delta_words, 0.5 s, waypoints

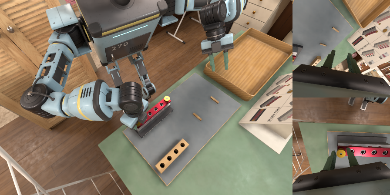R -64 591 239, 0 100 0, 55 0 83, 34. L 287 484 437, 28 81 -51, 87 -44 -22, 38. Base. Camera 702, -4 85 52, 100 5 0

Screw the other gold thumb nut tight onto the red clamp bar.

R right 0 ccw 1 close 34 L right 0 B500500500
